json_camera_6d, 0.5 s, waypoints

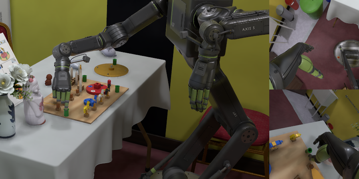R -286 61 1870, -6 91 41, 15 41 -90, 29, tips 15 17 124, 15 77 125, 6 44 74, -10 40 66, -22 39 60. L 229 13 1493, 33 60 73, 57 -74 35, 96, tips 15 12 123, 21 -106 124, 4 -106 125, -13 -107 122, -28 -104 102. Base. Camera 1635, 6 -91 -41
{"right": {"position": [-0.286, 0.061, 1.870], "rotation": [0.988, -0.007, 0.156, 0.145, 0.413, -0.899], "gripper": 0.029, "thumb": [0.015, 0.017, 0.124], "index": [0.015, 0.077, 0.125], "middle": [0.006, 0.044, 0.074], "ring": [-0.010, 0.040, 0.066], "little": [-0.022, 0.039, 0.060]}, "left": {"position": [0.229, 0.013, 1.493], "rotation": [-0.750, -0.305, 0.587, 0.574, -0.741, 0.349], "gripper": 0.096, "thumb": [0.015, 0.012, 0.123], "index": [0.021, -0.106, 0.124], "middle": [0.004, -0.106, 0.125], "ring": [-0.013, -0.107, 0.122], "little": [-0.028, -0.104, 0.102]}, "base": [0.000, 0.000, 0.000]}

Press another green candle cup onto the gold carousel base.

{"right": {"position": [-0.285, 0.060, 1.871], "rotation": [0.988, -0.003, 0.157, 0.144, 0.412, -0.900], "gripper": 0.029, "thumb": [0.015, 0.016, 0.124], "index": [0.015, 0.077, 0.125], "middle": [0.006, 0.044, 0.074], "ring": [-0.010, 0.040, 0.066], "little": [-0.021, 0.039, 0.060]}, "left": {"position": [0.229, 0.013, 1.493], "rotation": [-0.750, -0.305, 0.587, 0.574, -0.741, 0.349], "gripper": 0.096, "thumb": [0.015, 0.012, 0.123], "index": [0.021, -0.106, 0.124], "middle": [0.004, -0.106, 0.125], "ring": [-0.013, -0.107, 0.122], "little": [-0.028, -0.104, 0.102]}, "base": [0.000, 0.000, 0.000]}
